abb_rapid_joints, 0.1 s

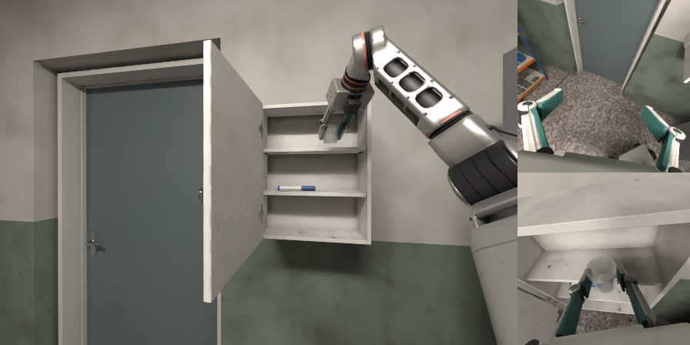R joints 153 48 -99 58 -150 119 -15, 554 -634 1604, 71 -44 -55, -52 -85 0, 47. L joints 118 61 -45 115 -122 128 -13, 423 301 1448, 71 -33 -62, -48 -88 -7, 144. Torso joints 320. Camera 116 -51 1480, 83 -56 0, -56 -83 0
T_ROB_R: MoveAbsJ [152.9,48.3,-98.6,57.7,-149.7,118.6,-15.0], vmax, fine, tool0;
T_ROB_R: g_MoveTo 46.8;
T_ROB_L: MoveAbsJ [117.8,61.0,-45.1,114.8,-121.8,128.3,-13.1], vmax, fine, tool0;
T_ROB_L: g_MoveTo 144.0;
Set_torso [319.8];

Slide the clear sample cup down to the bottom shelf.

T_ROB_R: MoveAbsJ [157.4,53.7,-101.1,71.5,-151.3,126.0,-12.1], vmax, fine, tool0;
T_ROB_R: g_MoveTo 37.3;
T_ROB_L: MoveAbsJ [117.8,60.9,-45.3,114.8,-122.0,128.3,-13.0], vmax, fine, tool0;
